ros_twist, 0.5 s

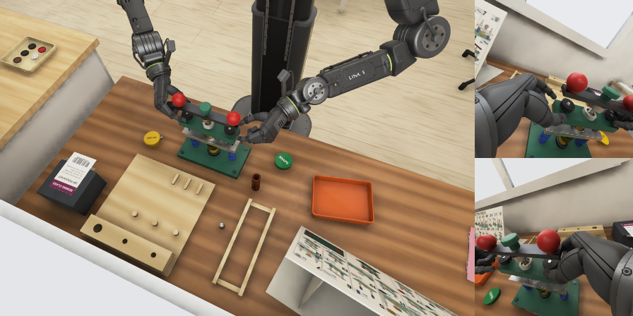R 470 -72 169, 3 82 -57, 100 -3 0, 12, tips 12 23 104, 13 58 105, 5 36 61, -8 34 54, -18 33 49. L 462 83 167, 25 -88 -41, -96 -28 -1, 20, tips 13 -17 105, 13 -63 106, 5 -36 62, -8 -34 56, -18 -33 50. Base. Camera 850 268 798, -43 -22 -87, -41 91 -3

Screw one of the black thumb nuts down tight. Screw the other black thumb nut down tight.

right_twist: {linear: {x: -0.001, y: 0.002, z: 0.001}, angular: {x: 0.00, y: 0.01, z: -0.41}}
right_gripper: {position: 0.000}
right_thumb: {thumb_x: 0.002, thumb_y: 0.022, thumb_z: -0.013}
right_index: {index_x: 0.003, index_y: -0.019, index_z: -0.014}
right_middle: {middle_x: 0.000, middle_y: 0.000, middle_z: -0.009}
right_ring: {ring_x: 0.000, ring_y: 0.000, ring_z: -0.004}
right_little: {little_x: 0.001, little_y: 0.000, little_z: -0.007}
left_twist: {linear: {x: 0.000, y: -0.001, z: 0.000}, angular: {x: 0.00, y: 0.00, z: 0.00}}
left_gripper: {position: 0.020}
left_thumb: {thumb_x: 0.000, thumb_y: 0.000, thumb_z: 0.000}
left_index: {index_x: 0.000, index_y: 0.000, index_z: 0.000}
left_middle: {middle_x: 0.000, middle_y: 0.000, middle_z: 0.000}
left_ring: {ring_x: 0.000, ring_y: 0.000, ring_z: 0.000}
left_little: {little_x: 0.000, little_y: 0.000, little_z: 0.000}
cmd_vel: {linear: {x: 0.000, y: 0.000}, angular: {z: 0.000}}
